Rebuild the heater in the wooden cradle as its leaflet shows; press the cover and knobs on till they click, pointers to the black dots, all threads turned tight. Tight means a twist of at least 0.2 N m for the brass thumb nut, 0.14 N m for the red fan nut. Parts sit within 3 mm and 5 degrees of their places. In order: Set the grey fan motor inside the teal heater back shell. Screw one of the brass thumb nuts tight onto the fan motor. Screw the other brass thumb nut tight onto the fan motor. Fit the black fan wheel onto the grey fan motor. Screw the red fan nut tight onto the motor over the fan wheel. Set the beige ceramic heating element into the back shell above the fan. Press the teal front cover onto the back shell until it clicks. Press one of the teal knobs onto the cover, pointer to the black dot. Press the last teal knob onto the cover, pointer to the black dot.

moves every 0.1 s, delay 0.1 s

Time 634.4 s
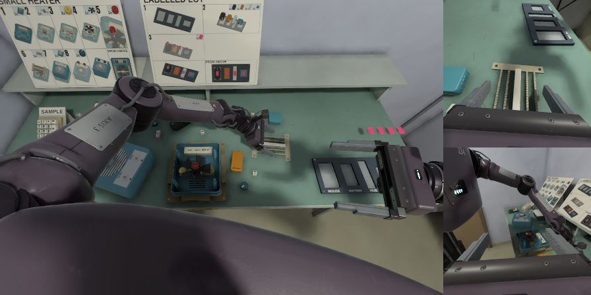C561 R553586284404521519519495598110e621570191 L554672353576564490487499401103e454577318

L498506499
hold
hold
L499499499501500500460
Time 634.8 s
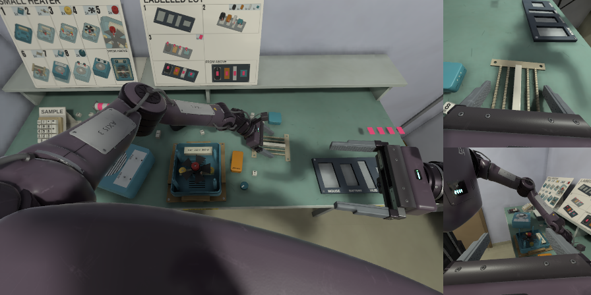C561 R553586284404521519519495598110e621570191 L553674353576564490488499401103e456580317

L499499499500500500460
L499499499500500500460
hold
hold
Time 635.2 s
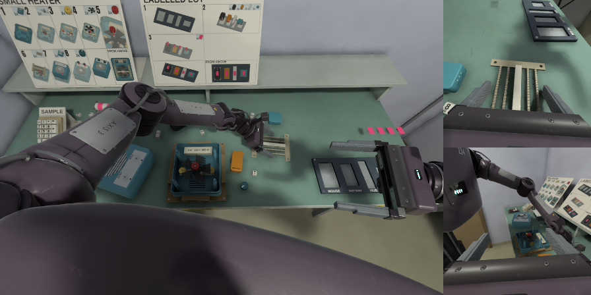C561 R553586284404521519519495598110e621570191 L553674353576564490488500401094e456580317

L499498499500500500460
L499498500500500500490
L499499500500500500490
L499499499500500500490
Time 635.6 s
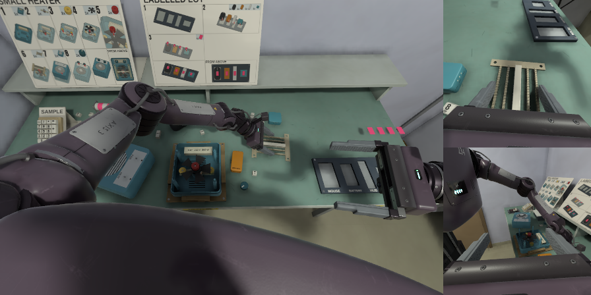C561 R553586284404521519519495598110e621570191 L553674353576564490487500401083e456580317

hold
hold
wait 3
L496485498
L493471497
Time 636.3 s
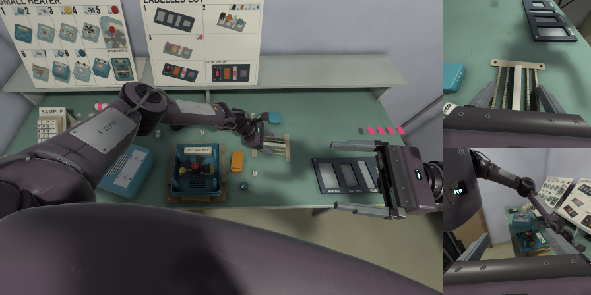C561 R553586284404521519519495598110e620570191 L553672352576564490488500401083e454578318

L486459494500499499500
L478452490500498499500
L470452487500498500500
L463459483499498500500
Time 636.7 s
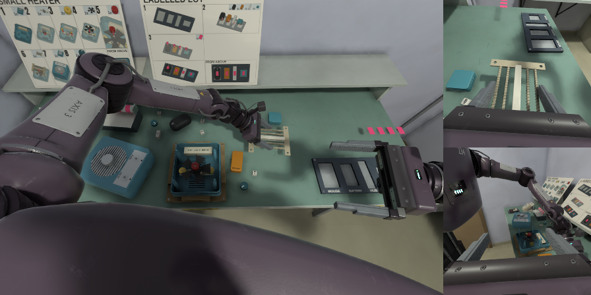C561 R553586284404521519519495598110e621570191 L546655350577564493490500400083e442567322

L457469480499498500500
L452479478500498500500e454478489
L448488477500498500500e451487482
L447494476499498500500e447498474
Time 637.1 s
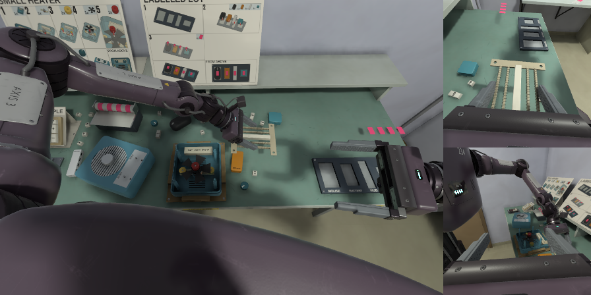C561 R553586284404521519519495598110e621570191 L527643341576564496494500400083e420554319

L446497476499498499500e449502469
L446498476e452503464
L446498476500498500500e455500460
L446499476e458501455
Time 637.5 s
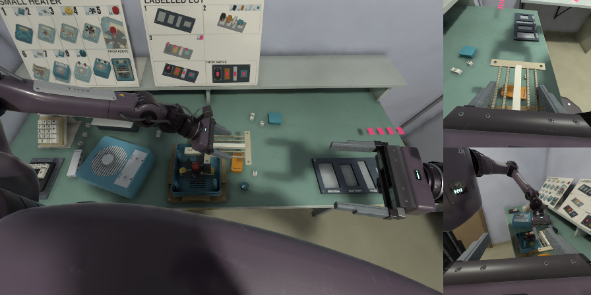C561 R554587284404521519519495598110e621570191 L504642331577564498497500400083e397554306

L447499475499498500500
L449501477499498500500
L462506483
L478511489
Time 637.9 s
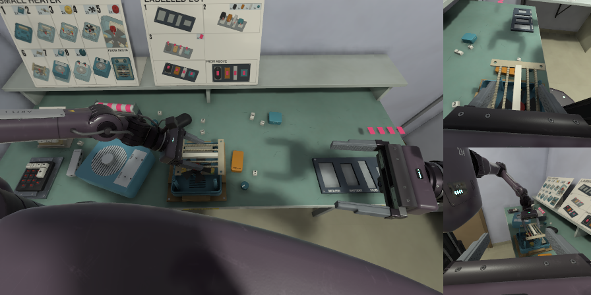C561 R554586285404521519519495598110e622570191 L483641322577564501501500400083e381553284

L490510496500500501500
L497507499
hold
L499501498
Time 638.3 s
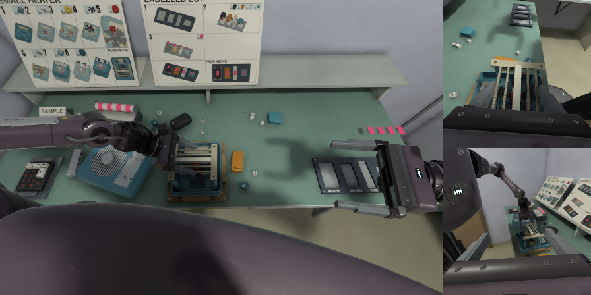C561 R554586285404521519519496598110e621570191 L479645320577564500501500400083e379553280

hold
hold
L501506499
L502512499500499500500
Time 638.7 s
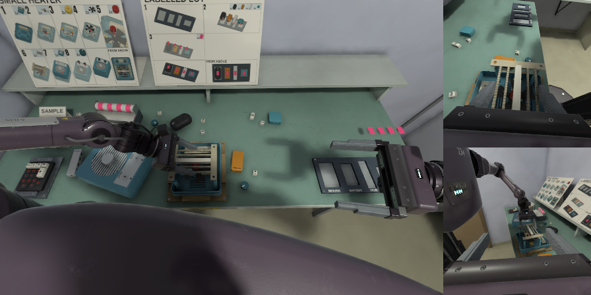C561 R554586285404521519519495598110e622570191 L479646320577564500501500400083e379553282

L502510499
L500505499
L499504499
L500504499
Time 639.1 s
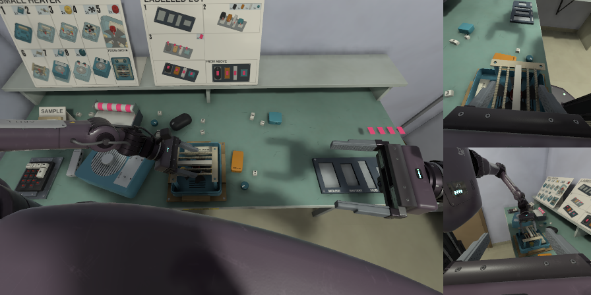C561 R554586285404521519519495598110e621570191 L479649320577564501502500400083e380554283

L500502499
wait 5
L500499498
hold
hold
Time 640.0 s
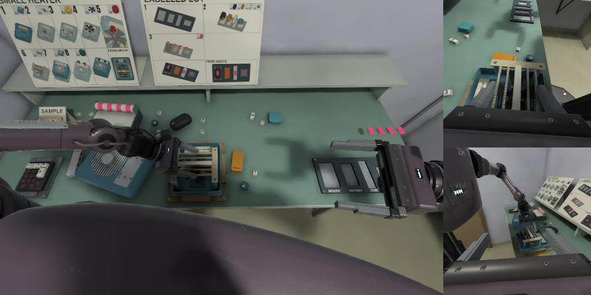C561 R554586285404521519519495598110e621570191 L479650320577564501501500400083e380555284

L500500499
L500501499
L500502499
L500503499500500500515
hold
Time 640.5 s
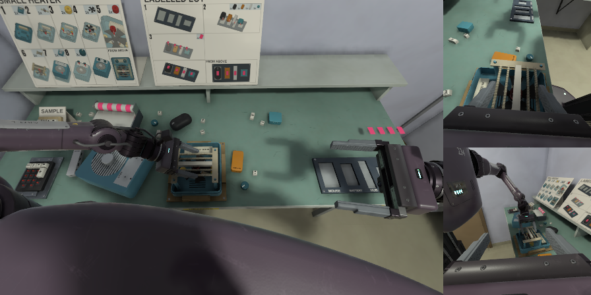C561 R554586285404521519519495598110e621570191 L479651320577564501501500400083e381555284

hold
hold
hold
hold
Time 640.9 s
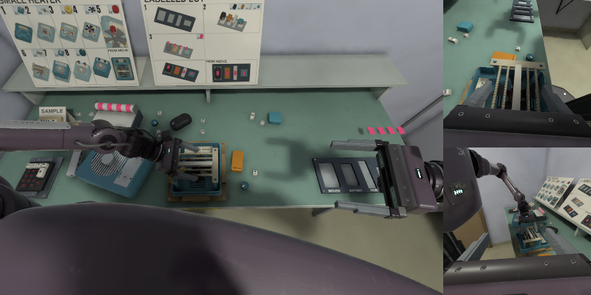C561 R554586285404521519519495598110e621570191 L479652320577564501501500400098e381555285

hold
hold
L505480504500505500500
L512462512500511500460
L521466523500516500500
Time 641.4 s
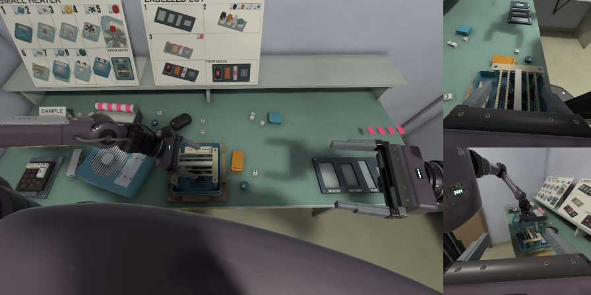C561 R554586285404521519519495598110e622570191 L482644322576564495494500400098e381553286

L527481528500518500500
L520491520500513500500
hold
hold
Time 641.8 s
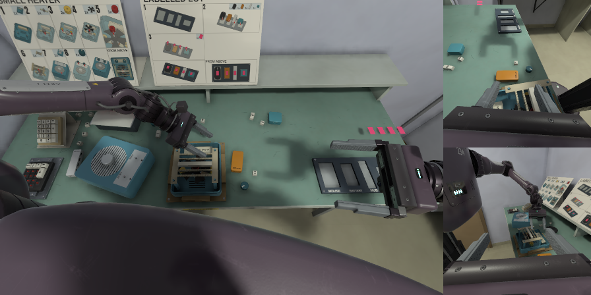C561 R554586285404521519519496598110e621570190 L489639330574564481475499403061e389552297

L498498497
hold
hold
hold
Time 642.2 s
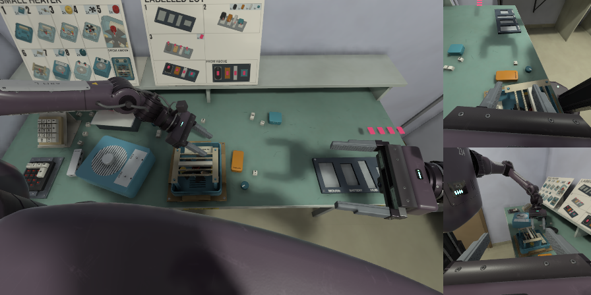C561 R554586285404521519519495598110e622570191 L489638331574564481476500403058e390552298

hold
hold
hold
hold
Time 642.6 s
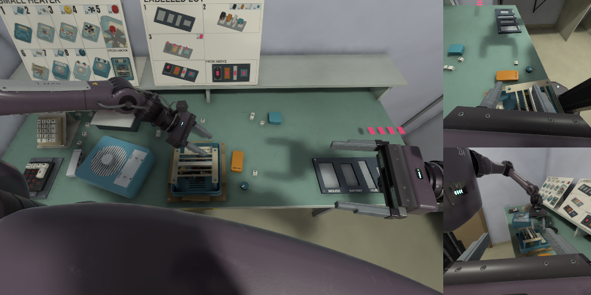C561 R554586285404521519519495598110e621570191 L489638330574564481476500403058e390552298

B499502500
B498509500
B495518500
B493527500
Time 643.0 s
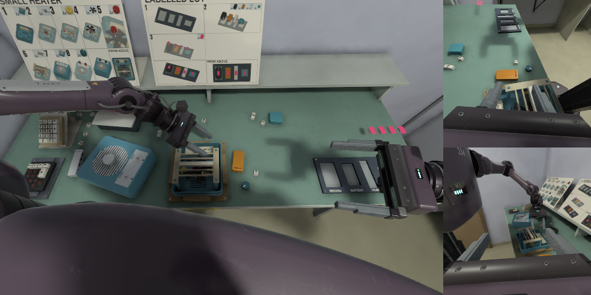C561 R553586285404521519519496598110e621570191 L489638330574565481476500403058e389552298

B490536500
B488544500
B486551500
B485556500
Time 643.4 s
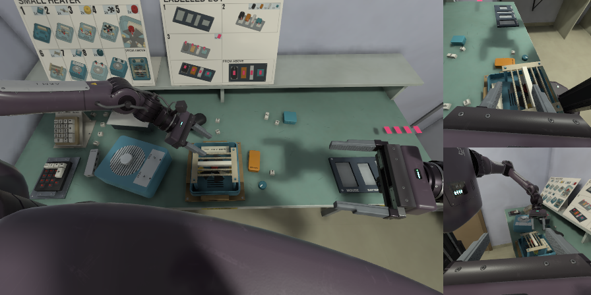C561 R553586285404521519519495598110e624570191 L489638330574564481476500403058e392552298

B484559500
B484561500
B483563500
B483562500
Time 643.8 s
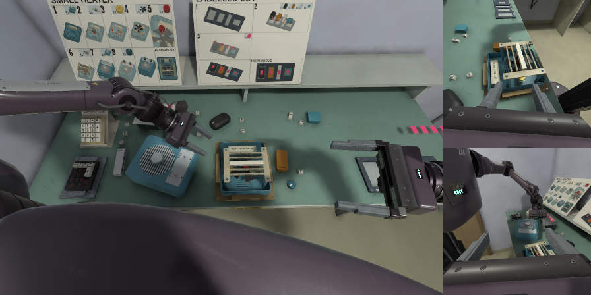C561 R554586285404521519519495598110e621570191 L489638330574564481476500403058e389552298

B483560500
B485557500
B486552500
B487546500
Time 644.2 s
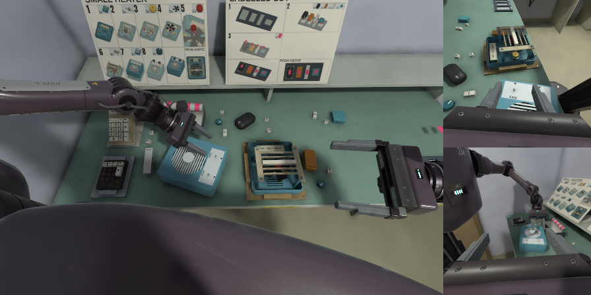C561 R554586285404521519519495598110e625570191 L490638331574564481476500403058e393552298

B489539500
B492532500
B494523500
B496513500
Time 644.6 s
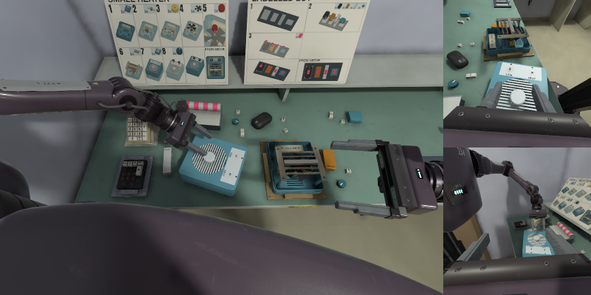C561 R554586285404522519519495598110e623570191 L490639331575564481476500403058e391552298

hold
hold
hold
hold
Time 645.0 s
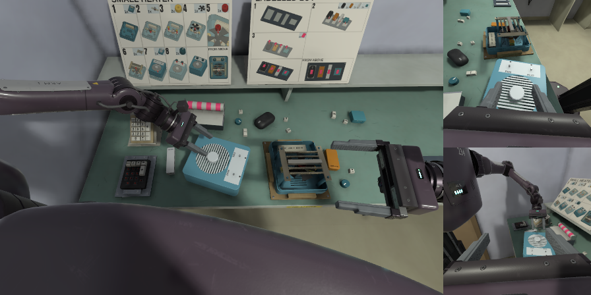C561 R554586285404521519519496598110e621570191 L490638331574564481476500403058e390552298

hold
L502505496500509500500
L507512494500517500500
L510517495500517500500
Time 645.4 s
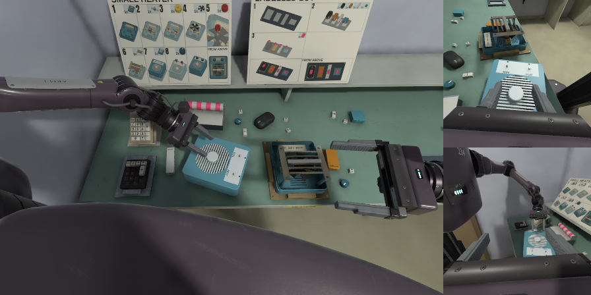C561 R554586285404521519519495598110e622570191 L492641330571564472464500407058e395552304

L508519495500514500500
L504512496
L501503497500502500500
hold
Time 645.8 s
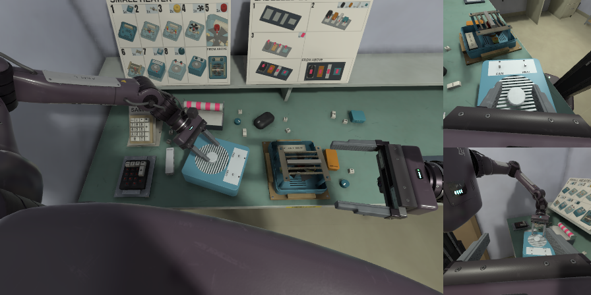C561 R553586284404521519519495598110e621570190 L493647328567564463452499412058e401554309

hold
L498508500501500500500
L498516500
L499517499
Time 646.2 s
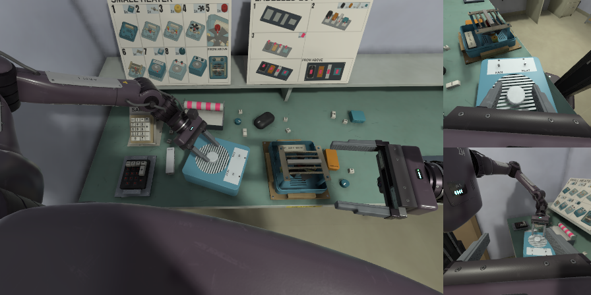C561 R554586285404521519519495598110e621570191 L493649328567564463452500412058e402554309

L499514500
L499510499
L499506499
L500503499
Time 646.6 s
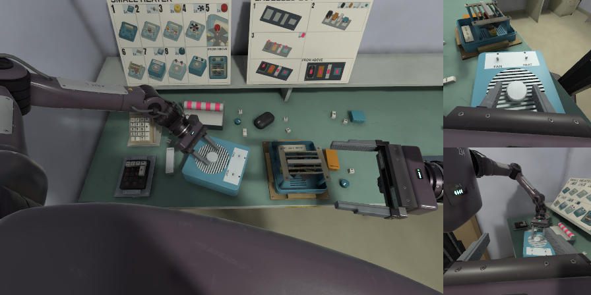C561 R554586285404521519519495598110e621570191 L493655328567564463452500412058e404558310

hold
hold
L499499499500500500460
L499499499500500500460
L499499499500500500460
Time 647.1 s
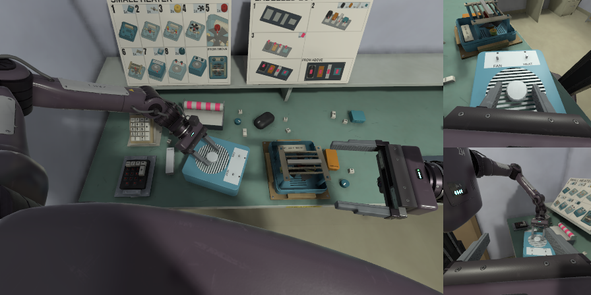C561 R554586285404521519519495598110e621570191 L493655328567564463452500412058e404558311

hold
L499499499500500500460
L499500499500500500490
L499500499500501500490
L500500499500501500490
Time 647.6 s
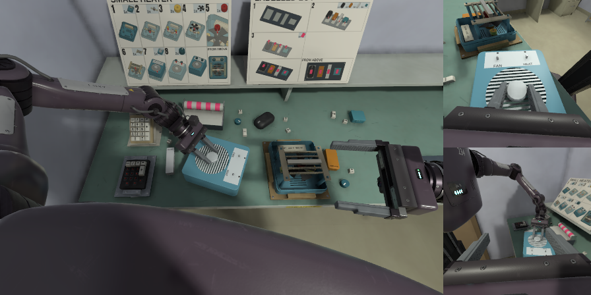C561 R554586285404521519519495598110e621570191 L493655328567564463452500412041e404558311

L500500499500500500500
hold
hold
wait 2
L500485499
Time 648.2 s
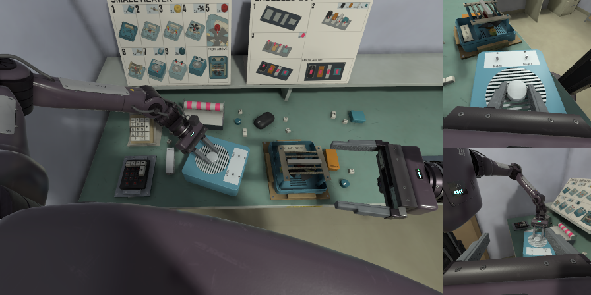C561 R554586285404521519519495598110e621570191 L493655328567564463451500413041e405558311

L501470499500498500500
L505461502501488499500
L506459503500477499500
L506458504500471499500
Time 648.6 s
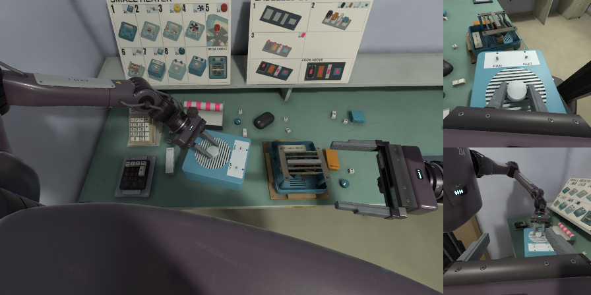C561 R554586284404521519519496598110e621570190 L494643329571565472463500407041e398554306

L507459506500469499500
L509460506500468499500
L511463506500470499500
L512473505500476499500e496494495
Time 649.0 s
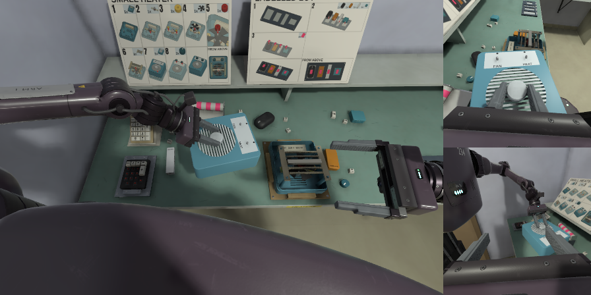C561 R554586285404521519519495598110e622570191 L498625332576565509511501401041e385552292

L511484504500484499500e503495504
L507492502500492499500e504498505
Le502500502
hold
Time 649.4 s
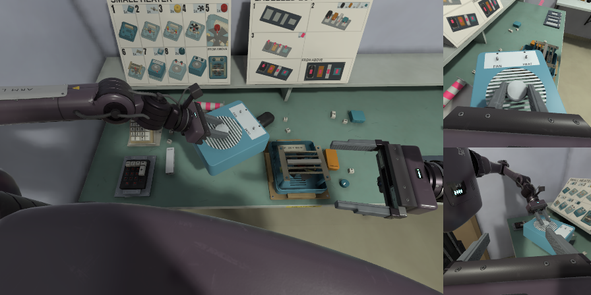C561 R554586285404521519519496598110e621570191 L502619334573564524531500405041e384550291

hold
L499499498500500500500
hold
B500498501
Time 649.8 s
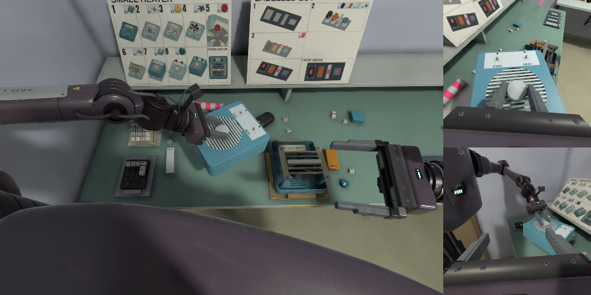C561 R554586285404521519519495598110e621570191 L502620333573564524531500405041e384551291

B500492503
B500483506
B500474510
B500466513
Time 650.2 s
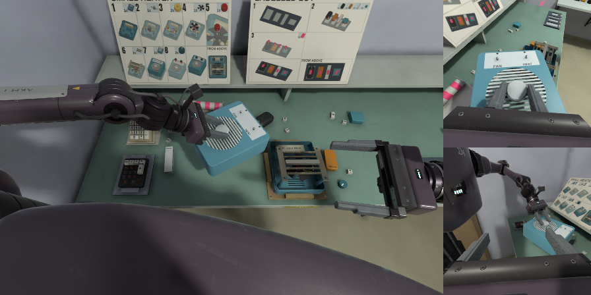C561 R554586284404522519519495598110e623570191 L502620333573564524531500405041e386550290

B500459515
B500453518
B500448521
B500444522
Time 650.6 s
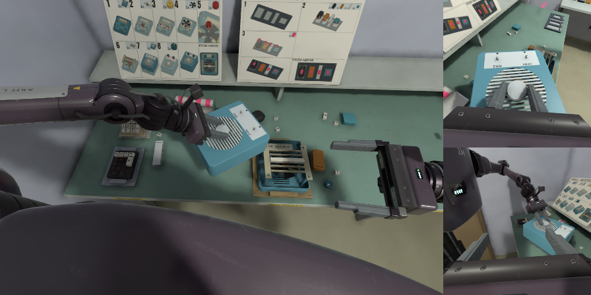C561 R554586285404521519519495598110e622570191 L502619333573564524531500405041e385550291

B500441523
B500439524
B500439524
B500439523
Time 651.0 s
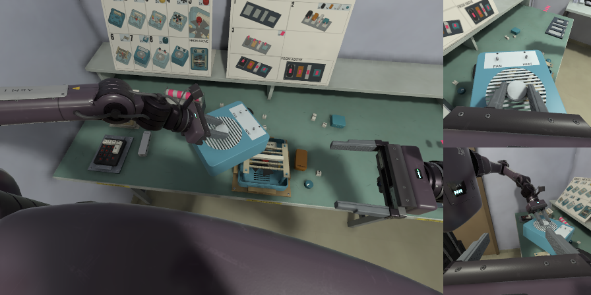C561 R554586285404521519519495598110e618570191 L502619333573564524531500405041e382551293

B500441523
B500445522
B500449520
B500454518
